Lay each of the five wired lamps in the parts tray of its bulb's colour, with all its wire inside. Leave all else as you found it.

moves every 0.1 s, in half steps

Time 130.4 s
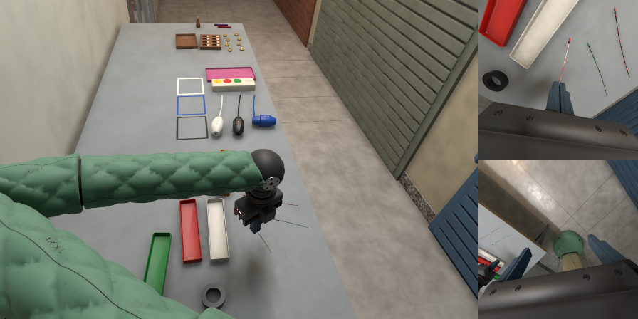C543 R635593353500600500590500456110e736555278 L518663363500600500581500558001e404582312

hold
hold
hold
hold
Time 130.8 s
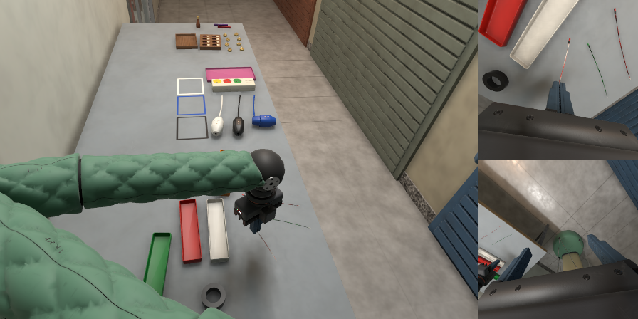C543 R635593353500600500590500456110e736555278 L518663363500600500581500558001e404582312

hold
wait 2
Le505498510
hold
hold
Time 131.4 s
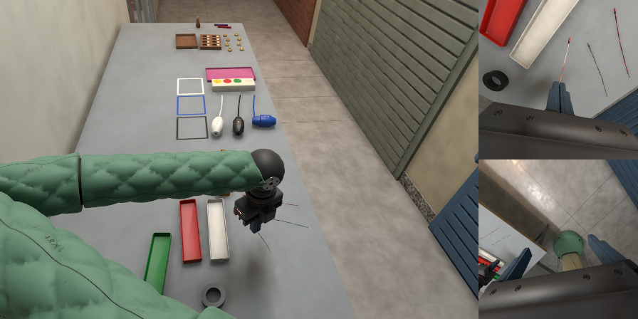C543 R635593353500600500590500456110e736555278 L518663363500600500581500558001e405581312

hold
Le505502510
Le505502510
Le505502510
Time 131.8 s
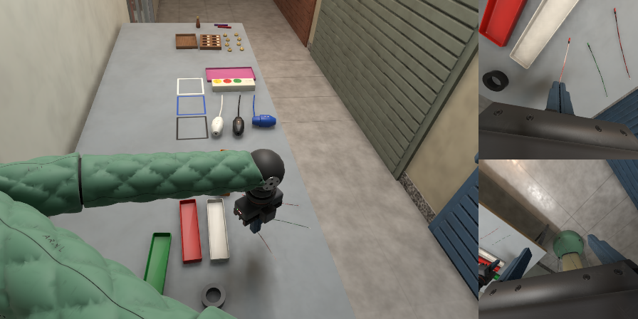C543 R635593353500600500590500456110e736555278 L518663363500600500581500558001e405581313

Le507502513
Le505502510
Le507502513
Le507502513
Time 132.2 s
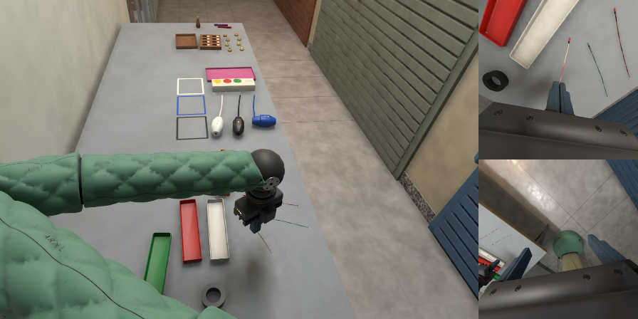C543 R635593353500600500590500456110e736555278 L518663363500600500581500558001e405581313

Le507502513
Le507500513
Le507500513
Le507500513
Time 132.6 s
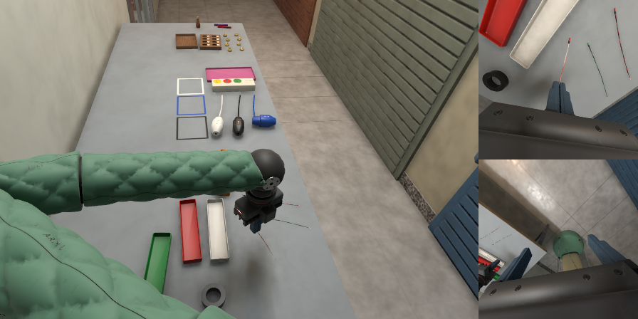C543 R635593353500600500590500456110e736555278 L518663363500600500581500558001e405581313

Le505502508
Le505504508
Le505504508
Le505506510
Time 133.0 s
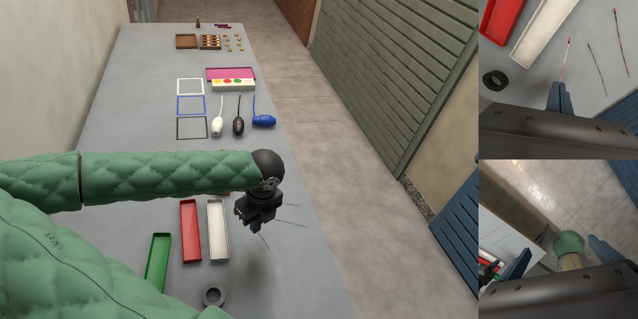C543 R635593353500600500590500456110e736555278 L518663363500600500581500558001e405580313

Le507504513
Le507502513
Le507500513
Le507500513
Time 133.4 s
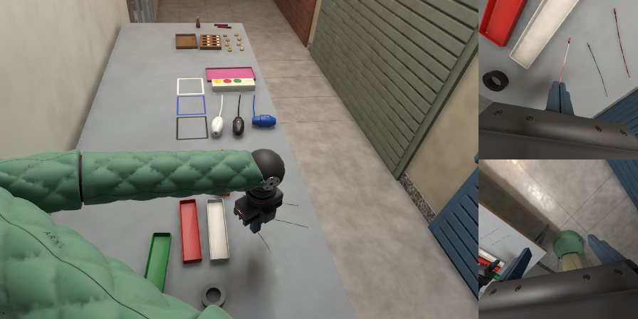C543 R635593353500600500590500456110e736555278 L518663363500600500581500558001e405579313

Le507500513
Le507500513
Le507500513
Le507500513
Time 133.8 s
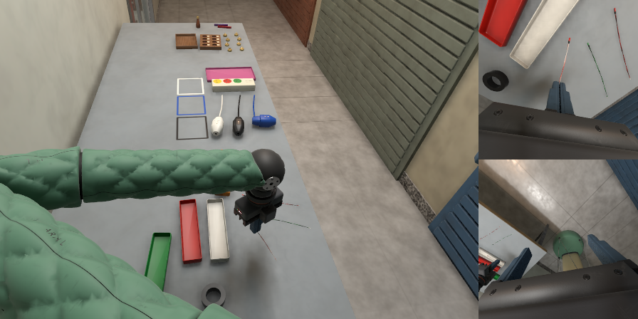C543 R635593353500600500590500456110e736555278 L518663363500600500581500558001e405577314

Re495506506 Le512468519
Le514464519
Le516460522
Le518458524
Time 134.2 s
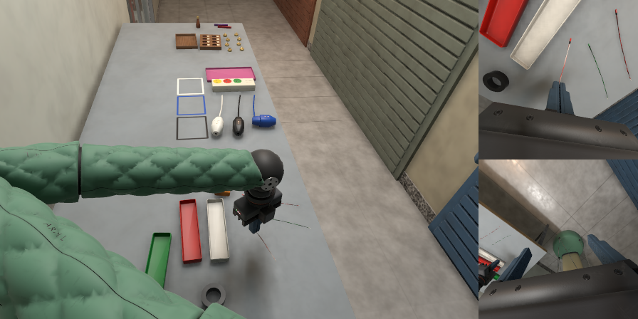C543 R635593353500600500590500456110e736555278 L517663363500600500581500559001e406573314

Le520456526
Le520450526
Le522450526
Le522454524
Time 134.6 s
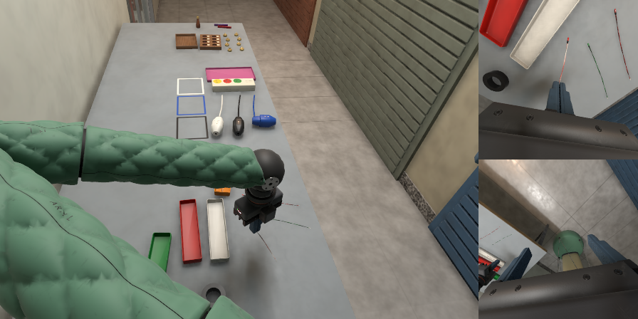C543 R635593353500600500590500456110e736555278 L518663363500600500581500558001e409560318

Le522462520
Le524458520
Le526452520
Le532448523
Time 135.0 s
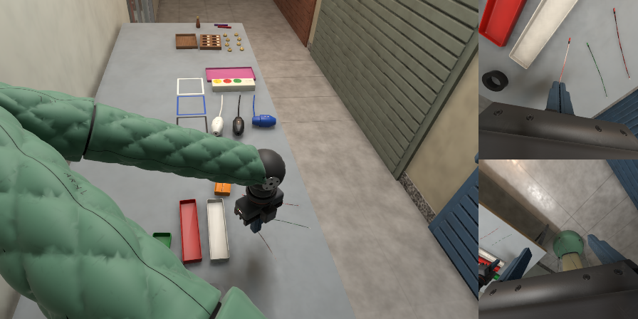C543 R635593353500600500590500455110e736555278 L518663363500600500581500558001e415547321

Le534446523
L500496496e540442526
Le546444528
Le548444526
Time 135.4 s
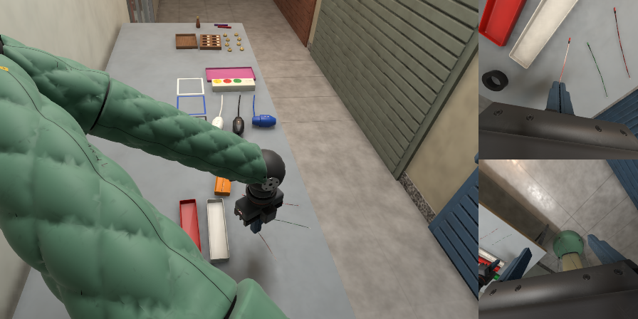C543 R635593353500600500590500456110e736555278 L518663363500600500581500558001e423533325

L500496498e550444526
Le552448527
Le556448527
Le558452527
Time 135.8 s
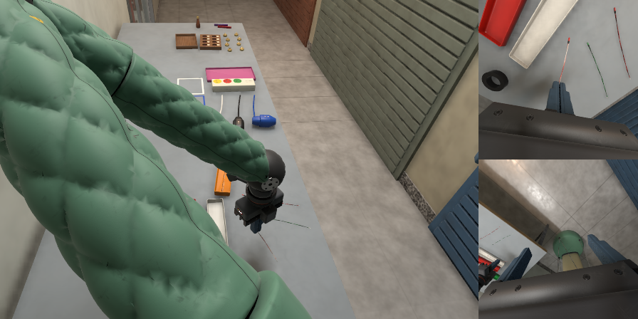C543 R635593353500600500590500456110e736555278 L518663363500600500581500558001e434519329

Le558454525
Le562456526
Le554466523
hold
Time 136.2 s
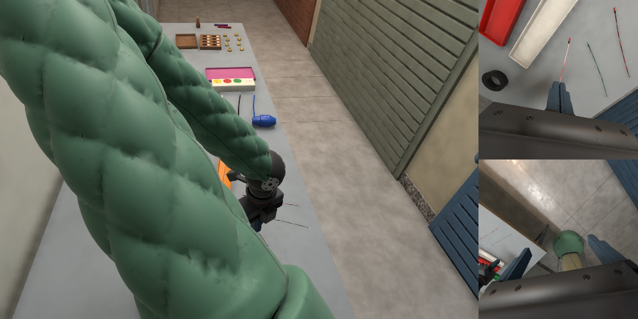C543 R635593353500600500590500456110e736555278 L518663363500600500581500558001e446508332

hold
hold
L482496502500504500500
L463496511500510500500
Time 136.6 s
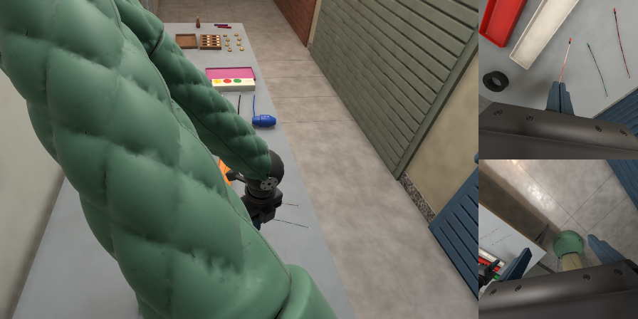C543 R635593353500600500590500456110e735554279 L516663363500600500582500557001e445508331

L444496517500516500500e476506482
L428496524500522502500e472508477
L417496529502524502500e464510471
L411496528502526500500e463516469
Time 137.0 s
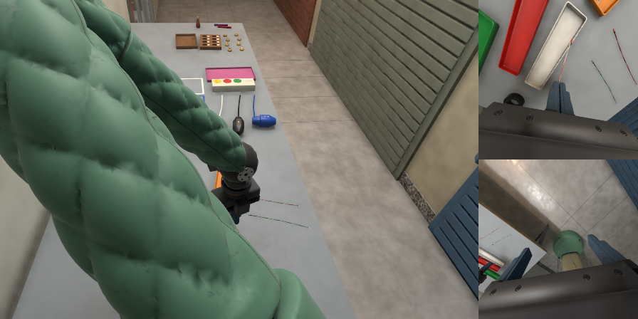C543 R635593353500600500590500456110e736555278 L501663369500600500590500544001e438507323

L409496530500526500500e461514468
L411496530500526502500e462522473
L419498527500524502500e466524479
L426496524500522502500e469522483
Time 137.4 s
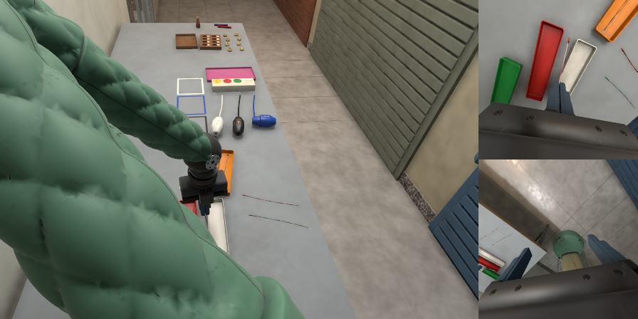C543 R635593353500600500590500456110e736555278 L482663376500600500597500526001e430509315

L442496519502518500500e477520490
L461496513502512500500
L482496504
L494496499500502502500
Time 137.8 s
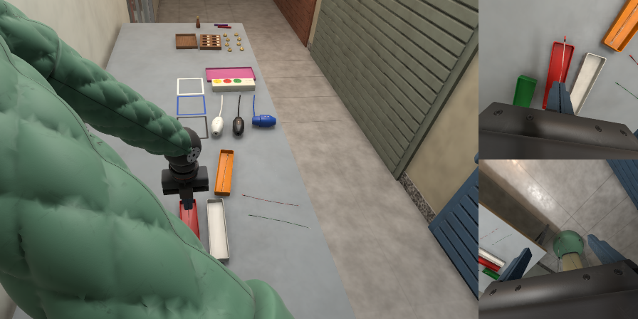C543 R635593353500600500590500456110e736555278 L472663379500600500599500517001e426510311

hold
hold
hold
hold
